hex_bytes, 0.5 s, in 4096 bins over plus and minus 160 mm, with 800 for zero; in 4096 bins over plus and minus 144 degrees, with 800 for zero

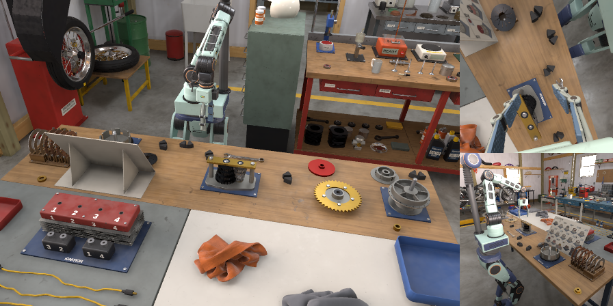R -83 854 1450, 0 100 0, 31 0 95, 80. Base. Camera 1111, 2 58 82, 100 -3 0

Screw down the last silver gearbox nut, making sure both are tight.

done
